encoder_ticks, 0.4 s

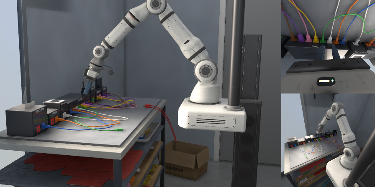R joints -3 33 103 7 24 -15, 672 46 129, 35 7 -93, -21 98 -1, 23. Torso joints 546. Base. Camera -19 1758 434, 22 -96 -17, -97 -23 0
2011,2418,3217,2126,2321,1882,23,546,0,0,2048

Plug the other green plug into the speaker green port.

1993,2390,3280,2372,2365,1324,23,546,0,0,2048
